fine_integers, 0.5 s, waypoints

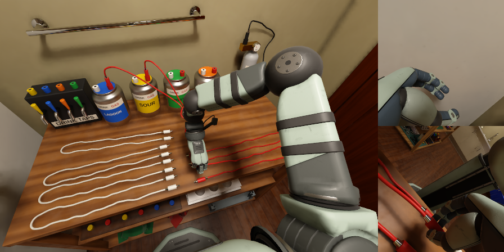R 364 -127 53, 0 8 -100, -100 4 1, 11, tips 13 29 104, 20 53 105, 5 52 104, -8 35 47. L 504 503 175, 91 7 -41, 15 -97 18, 27, tips 13 -20 104, 20 -59 105, 5 -59 106, -8 -34 55. Base. Head -16 50. Camera 128 -20 583, 62 -18 -77, -28 -96 0
36445,-12693,5262,-21383,22262,924,1082,1311,2903,10350,1970,5264,10495,534,5226,10434,-823,3545,4683,50374,50277,17506,25521,3553,16722,2681,1277,-1970,10392,1981,-5901,10514,509,-5919,10566,-811,-3383,5535,0,0,0,-2819,8724

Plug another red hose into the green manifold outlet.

37640,-14392,12067,-22879,20954,-1861,0,1411,4754,9599,1870,4312,10144,428,4122,9984,-820,3542,4678,50371,50278,17494,25522,3551,16723,2704,1217,-1870,10371,1983,-5895,10516,556,-5994,10500,-814,-3382,5546,-3,2,0,-2816,8724
